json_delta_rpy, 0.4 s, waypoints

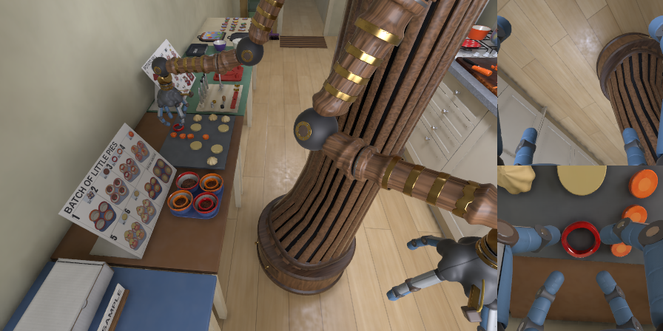R 580 -537 73, 0 0 -100, 91 42 0, 72, tips 0 -46 179, 46 0 179, 0 46 179, -46 0 179. L 110 589 223, 0 0 -100, 97 -25 0, 195, tips 0 110 179, 110 0 179, 0 -110 179, -110 0 179. Base. Camera 580 623 841, -23 -66 -72, -94 34 -1

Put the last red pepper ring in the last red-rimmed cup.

{"right": {"position": {"x": -2.0, "y": 3.2, "z": -41.9}, "rotation": {"roll": 0.1, "pitch": 0.1, "yaw": 0.0}, "thumb": {"thumb_x": 0.0, "thumb_y": 0.2, "thumb_z": 0.0}, "index": {"index_x": -0.8, "index_y": 0.0, "index_z": -0.1}, "middle": {"middle_x": 0.0, "middle_y": 0.1, "middle_z": -0.1}, "ring": {"ring_x": -0.1, "ring_y": 0.0, "ring_z": -0.1}}}
